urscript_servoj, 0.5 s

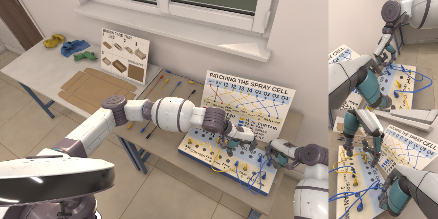R joints 59 49 -22 91 81 -76 -25, 726 -353 85, -16 13 -98, 71 70 -2, 0, tips 24 45 134, 28 65 136, 9 56 79. L joints 96 17 -78 99 54 -63 39, 676 -225 146, -10 -10 -99, -71 70 0, 49, tips 21 -10 153, 22 -105 155, 9 -55 93. Torso joints 422. Base. Camera 165 -299 1084, 46 43 -78, 54 -83 -14
servoj([1.0270, 0.8592, -0.3923, 1.5831, 1.4148, -1.3294, -0.4426]) # right
rq_move(255) # right
set_thumb([0.024, 0.045, 0.134]) # right
set_index([0.028, 0.065, 0.136]) # right
set_middle([0.009, 0.056, 0.079]) # right
servoj([1.6815, 0.2941, -1.3639, 1.7302, 0.9443, -1.1079, 0.6836]) # left
rq_move(149) # left
set_thumb([0.021, -0.010, 0.153]) # left
set_index([0.022, -0.105, 0.155]) # left
set_middle([0.009, -0.055, 0.093]) # left
set_torso([0.422])
set_base([0.000, 0.000, 0.0000])

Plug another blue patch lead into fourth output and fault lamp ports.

servoj([0.9917, 0.8749, -0.4032, 1.6458, 1.3237, -1.2605, -0.4395]) # right
set_thumb([0.024, 0.051, 0.132]) # right
set_index([0.029, 0.059, 0.133]) # right
set_middle([0.009, 0.055, 0.080]) # right
servoj([1.6818, 0.2923, -1.3639, 1.7256, 0.9462, -1.1070, 0.6810]) # left
set_middle([0.009, -0.054, 0.092]) # left
set_base([0.000, 0.000, -0.0002])
